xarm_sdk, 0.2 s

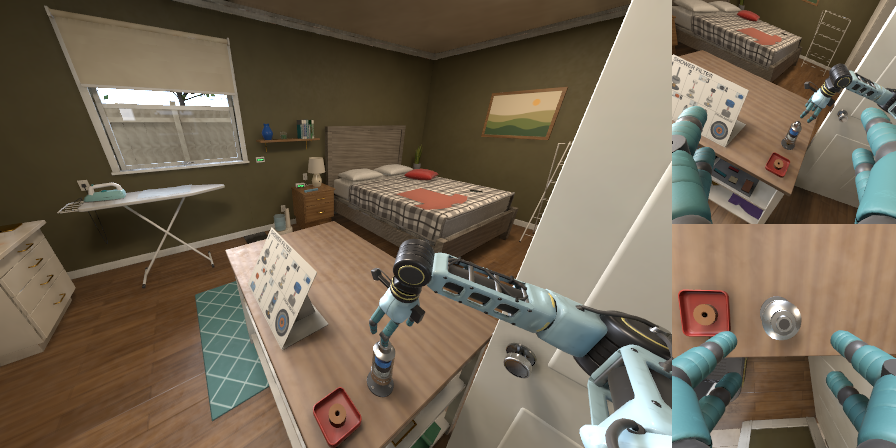R 433 -333 1065, 20 -6 -98, 17 -98 10, 70, tips 19 -43 131, 19 43 131, -19 43 131, -19 -43 131. L 379 182 1380, 41 -87 -27, -83 -48 28, 112, tips 19 66 131, 19 -66 131, -19 -66 131, -19 66 131. Base. Camera 136 -40 1517, 82 -39 -42, -43 -90 0
right.set_servo_cartesian([432.7, -332.9, 1064.5, 174.3, -10.9, 10.8])
right.set_gripper_position(533)
right.move_thumb(18.6, -43.1, 131.2)
right.move_index(18.6, 43.1, 131.1)
right.move_middle(-18.6, 43.3, 131.0)
right.move_ring(-18.6, -43.4, 130.7)
left.set_servo_cartesian([378.5, 182.3, 1380.3, 134.0, -67.5, -16.4])
left.set_gripper_position(850)
left.move_thumb(18.6, 66.1, 131.0)
left.move_index(18.6, -66.2, 131.0)
left.move_middle(-18.6, -66.2, 131.0)
left.move_ring(-18.6, 66.2, 131.0)
base.move(0.0, 0.0, 0.0)

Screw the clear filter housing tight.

right.set_servo_cartesian([428.1, -331.4, 1077.2, 172.9, -12.6, 13.1])
right.set_gripper_position(531)
right.move_thumb(18.5, -43.3, 131.2)
right.move_index(18.6, 43.6, 131.7)
right.move_middle(-18.6, 43.3, 130.5)
right.move_ring(-18.6, -43.8, 130.6)
left.set_servo_cartesian([378.9, 182.3, 1380.4, 134.1, -67.5, -16.4])
base.move(-0.1, -0.1, 0.0)
